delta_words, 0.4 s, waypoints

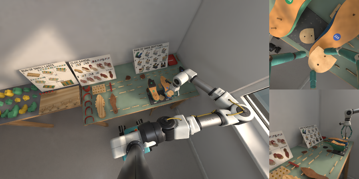R 337 923 366, 4 100 1, 93 -4 36, 52, tips 0 -28 198, 31 15 199, -31 15 199. Base. Camera 1880, 0 91 41, 100 1 0

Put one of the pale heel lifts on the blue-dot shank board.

R down 10 near 1 tipaway 0 close 15t500501499i491498498m509498498 B500500500
